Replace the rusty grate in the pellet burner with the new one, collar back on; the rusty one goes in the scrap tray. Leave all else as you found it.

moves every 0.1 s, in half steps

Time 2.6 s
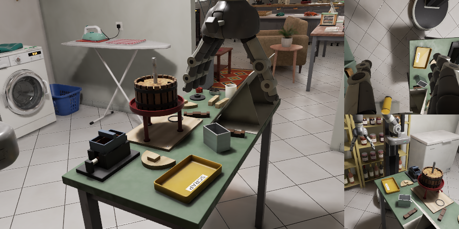C523 R531553409500600500419500558152t500408676i530590678m500590678r470590678e438467379

hold
B505500500
B519500500
B533500500
B540500500
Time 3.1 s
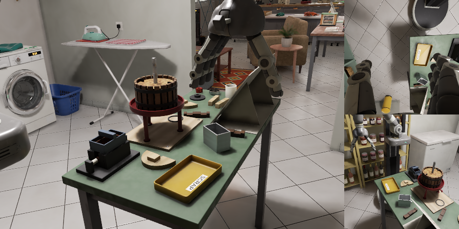C523 R537553417500600500419500558152t500408676i530590678m500590678r470590678e443467386

B536500500
B523500500
hold
hold
hold
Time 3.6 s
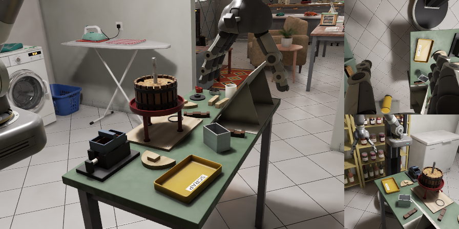C523 R541553423500600500419500558152t500408676i530590678m500590678r470590678e449467394

hold
hold
hold
hold
R493500504t500507500i500493500m500493500r500493500
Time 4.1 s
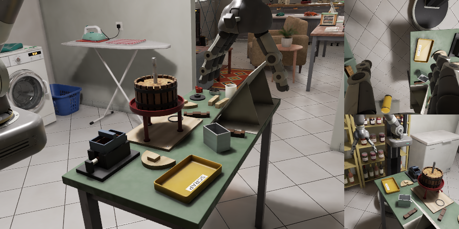C523 R541553424500600500419500558152t500408676i530590678m500590678r470590678e449467394

R483500514t500512500i500488500m500488500r500488500
R468500525t500511500i500489500m500489500r500489500
R454498533t500509499i500490499m500490499r500490499
R436498545500498500500t500507499i500490499m500490499r500490499
R423500555t500506500i500489500m500489500r500489500
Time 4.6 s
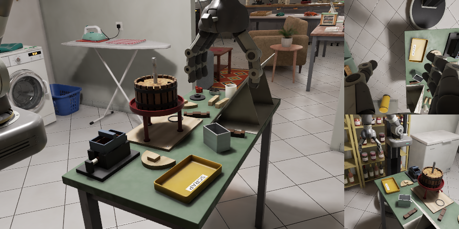C523 R529553433500600500418500558124t500424676i530571678m500571678r470571678e441461397

R412500561501498502500t500507500i500488500m500488500r500488500
R409500564t500507500i500495500m500495500r500495500
R409504566t500508500i500495500m500495500r500495500
R409510566501498502500t500509499i500496500m500496500r500496500
R408526566t500504500i500499500m500499500r500499500e454482521
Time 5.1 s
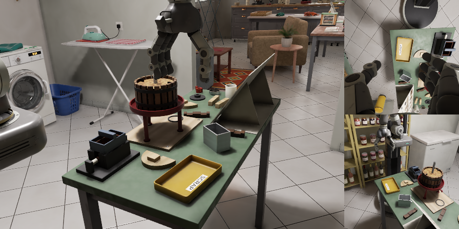C523 R504555451500600500417500556103t500434676i530561678m500561678r470561678e425452404

R407542565t500505500i500495500m500495500r500495500e465486517
R409560564503498501500t500501500i500498500m500498500r500498500
R409572566t500504500
R408578566501498502500t500509500i500496500m500496500r500496500
R409580566501498502500t500503500i500501500m500501500r500501500
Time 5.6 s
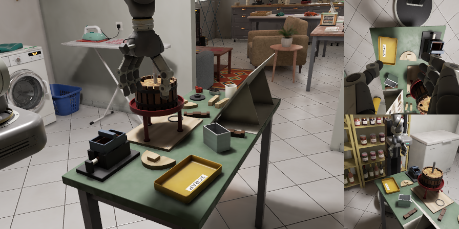C523 R478574469499600500417499555094t500440676i530557678m500557678r470557678e420450410

R409580566i500501500m500501500r500501500
R409578566503498501500
R408580566
R409580566503498501500
R415580562
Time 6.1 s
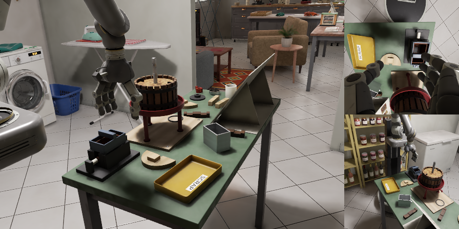C523 R452596488498600501416498554096t500440676i530558678m500558678r470558678e430455421

R422576558
R433568548502498499500
R447556537
R465538523
R481522514
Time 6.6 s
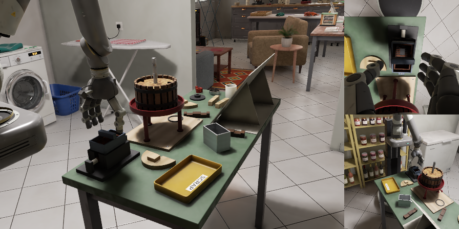C523 R437612498499600501416498554096t500440676i530558678m500558678r470558678e437462439

R491508505
R498502501
hold
hold
R501508502501498502500t500504500i500495500m500495500r500495500
R501518504
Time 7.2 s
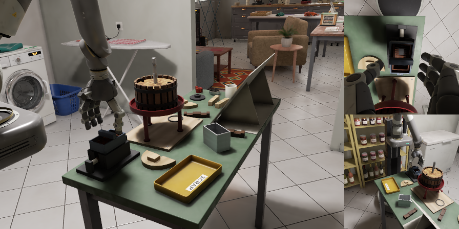C523 R437613499498600501415498553094t500440676i530558678m500558678r470558678e438464441

R503532503t500504500i500495500m500495500r500495500e522522518
R501544502t500503500e523528526
R500546500e516526531
R500540500t500500499i500498500m500498500r500498500e509520529
R500528500t500506500i500495500m500495500r500495500e505514522
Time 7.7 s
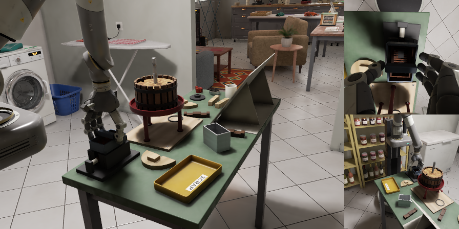C523 R437624499497600501415497553085t500444676i530553678m500553678r470553678e443470448

R500516500t500501500i500499500m500499500r500499500
R500508500i500501500m500501500r500501500
hold
hold
Rt500504500i500496500m500496500r500496500
Rt500505500i500495500m500495500r500495500
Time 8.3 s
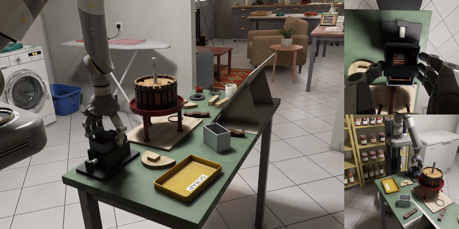C523 R437627499498600501415497553082t500446676i530551678m500551678r470551678e443472450

Ri500495500m500495500r500495500
Rt500505500i500495500m500495500r500495500
Rt500499500i500495500m500495500r500495500
Rt500499500i500495500m500495500r500495500
Rt500505500i500498500m500498500r500498500
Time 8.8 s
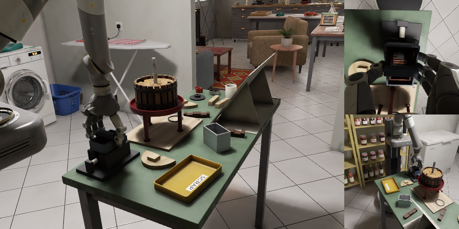C523 R437627499498600501415497553073t500448676i530545678m500545678r470545678e443471450

Rt500516498i500495499m500495499r500495499
Rt500526495i500490498m500490498r500490498
Rt500527494i500488498m500488498r500488498
Rt500527494i500486498m500486498r500486498
Rt500526495
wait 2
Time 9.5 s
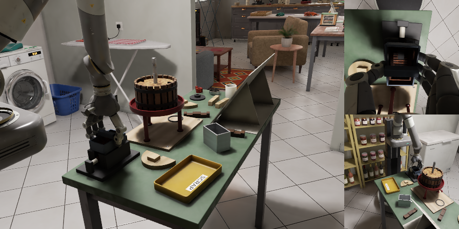C523 R437627499498600501415497553069t500452676i530545678m500545678r470544678e443472450

R500490500
R500480500
R499468498
R501458496
R506458492500504500500
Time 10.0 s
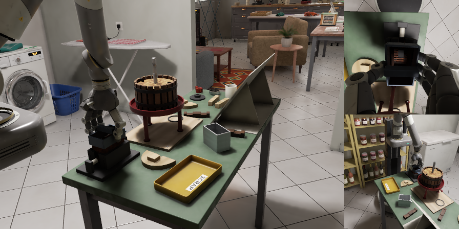C523 R437620499498600501415497553069t500452676i530545678m500545678r470544678e441468445

R512468486500508500500
R523482472500512500500
R535492458501518502500
R547500441501524502500
R554508431500528500500
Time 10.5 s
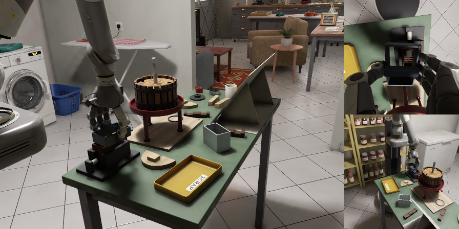C523 R445616489497600502424497565069t500452676i530545678m500545678r470544678e441464435

R557522428499532498500
R557536428499532498500
R554550431502530499500
R549560436500528500500
R538564448499522498500
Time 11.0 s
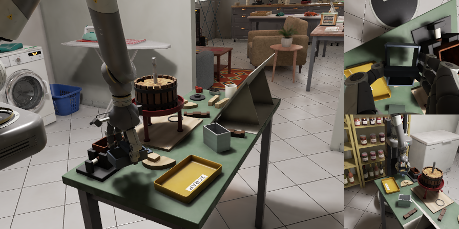C523 R460628470498600503446496584069t500452676i530545678m500545678r470544678e449468432

R529562464499514498500
R517554480499508498500
R508544491499504498500
R501530497
R498520501
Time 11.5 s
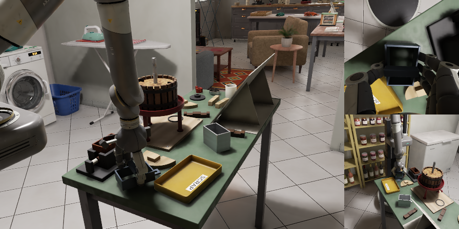C523 R465643464499600504453496588069t500452676i530545678m500545678r470544678e455478441

R498512501
R500508500
R501504502
R500500500
hold
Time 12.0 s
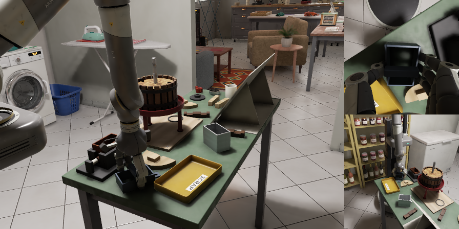C523 R465645465499600503453497588069t500452676i530545678m500545678r470545678e456479444

hold
R500500500t500513498i500493499m500493499r500493499
Rt500499500i500499500m500499500r500499500
Rt500499500i500501500m500501500r500502500
Rt500498500i500503500m500503500r500503500
Rt500497500i500504500m500504500r500504500
Rt500493500i500508500m500509500r500508500
Rt500493500i500508500r500508500
Rt500495500
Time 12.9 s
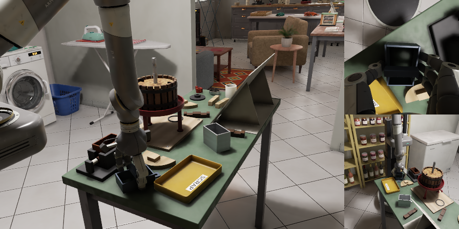C523 R465645465499600503453497588085t500444676i530553678m500553678r470553678e455479444

Rt500498500
Ri500501500
R500494500
R500482500
R499464498
R499446498
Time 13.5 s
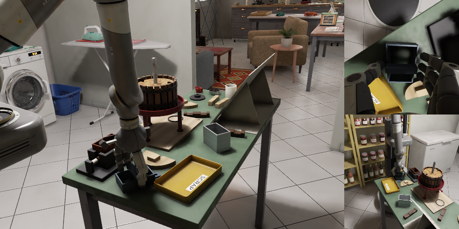C523 R465641465500600503453497588089t500443676i530555678m500555678r470555678e454476440

R497432503t500503500i500499500m500499500r500499500
R491428511501496502500t500506500i500497500m500497500r500497500
R481434525501488502500t500502500i500499500m500499500r500499500
R468444539498482501500t500499500i500499500m500499500r500499500
R453460559498476501500t500498500
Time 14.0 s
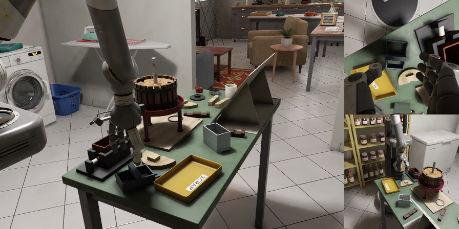C523 R460623470500600503446497584085t500446676i530554678m500553678r470554678e445465428

R442480575499470503500
R437494580499464503500
R435500581500464500500
R438502576500468500500
R445502565500472500500
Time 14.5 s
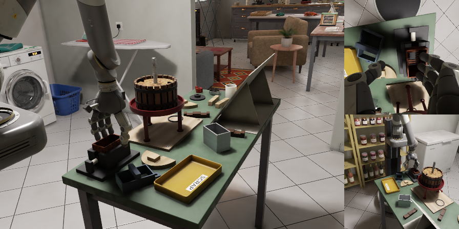C523 R443620491498600501423498563086t500445676i530554678m500553678r470554678e441466440

R461500550500478500500
R476500531501486502500
R488500516501492502500e508506504
R495498506e506502498
Re501500497
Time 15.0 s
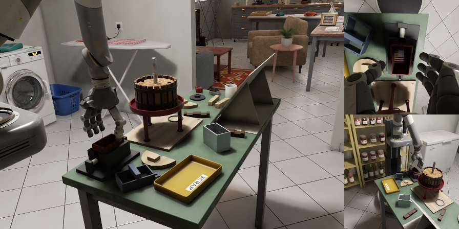C523 R437620499498600501415498553086t500445676i530554678m500553678r470554678e441468445

hold
hold
R500508500t500505500i500495500m500495500r500495500
R500518500502502499500
R500526500t500505500i500495500m500495500r500495500
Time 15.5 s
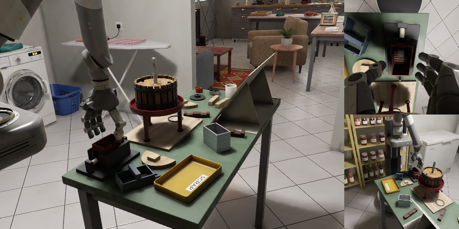C523 R437622499498600502416497554080t500447676i530550678m500550678r470550678e442469446

R500530500t500506500
R502524499t500502500
R502516499t500506500i500496500m500496500r500496500
R500508500t500499500i500499500m500499500r500499500
hold
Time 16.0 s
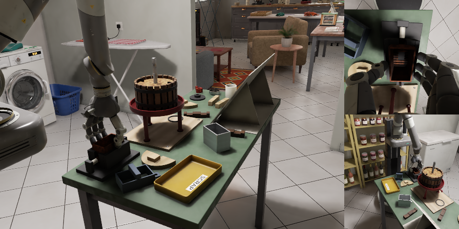C523 R437628499498600502416497554070t500453676i530546678m500546678r470546678e443472450

Rm500501500r500501500
Rt500505500i500496500m500496500r500496500
Rt500505500i500495500m500495500r500495500
Rt500505500i500495500m500495500r500495500
Rt500505500i500495500m500495500r500495500
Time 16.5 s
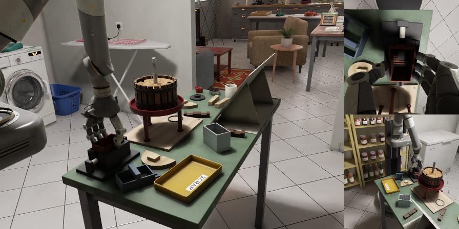C523 R437628499498600502416497554063t500455676i530542678m500542678r470542678e443472450

Rt500505500i500495500m500495500r500495500
Rt500500499i500495500m500495500r500495500
Rt500505500i500498500m500498500r500498500
Rt500515497i500494499m500494499r500494499
Rt500525495i500490498m500489498r500489498
Rt500525493i500488497m500488497r500488497
Rt500526493i500486497m500486497r500486497
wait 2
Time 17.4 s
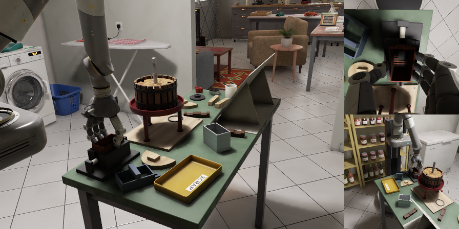C523 R437628499498600502416497554058t500459676i530540678m500540678r470540678e443472450

R500490500r500486497
R500482500
R500472500
R498462501
R498438501
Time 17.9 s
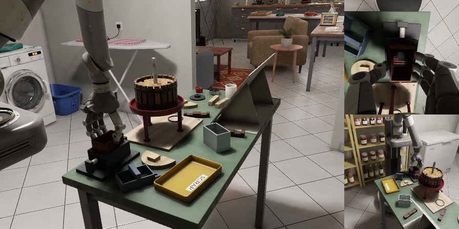C523 R437622499498600502416497554058t500458676i530540678m500540678r470540678e442470447

R500426500
R501430497
R507436496500502500500
R522456489
R538480482498504501500
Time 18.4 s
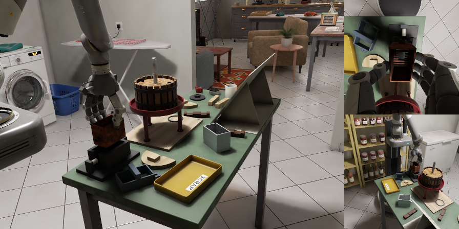C523 R440608497498600502416498555058t500459676i530540678m500540678r470540678e436461435

R559494473498508501500
R575504466500510500500
R584504459502510499500e533510465
R589498458500510500500e532510461
R591494457500512500500e526510463
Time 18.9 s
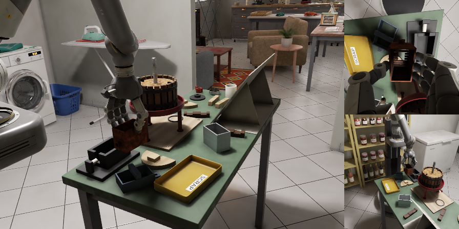C523 R463608487498600502422497562058t500458676i530540678m500540678r470540678e443463427

R591496457499512498500
R589496456499510498500
R589496458500510500500
R591498457500512500500
R591504457499512498500
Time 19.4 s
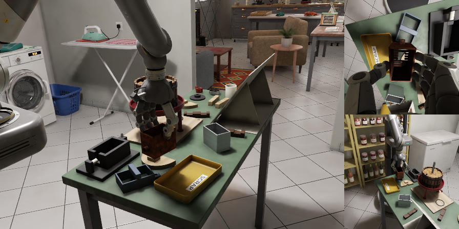C523 R488609475498600502429497571058t500458676i530540678m500540678r470540678e451467417

R589516458501510497500
R586530461501510497500
R575544464500510500500
R560548471500508500500
R540536481499504498500
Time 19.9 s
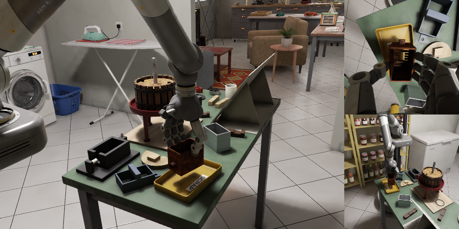C523 R509620465498600503436496576058t500458676i530540678m500540678r470540678e463478413

R522518491499502498500
R508506498
hold
hold
hold
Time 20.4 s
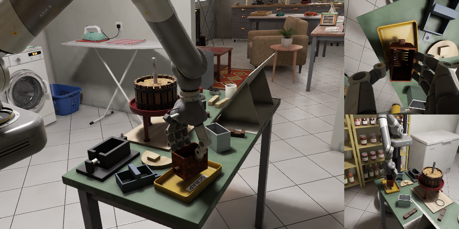C523 R511622465499600503436497577058t500459676i530540678m500540678r470540678e465481413

hold
R500494500
hold
R498494501
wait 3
R500502500
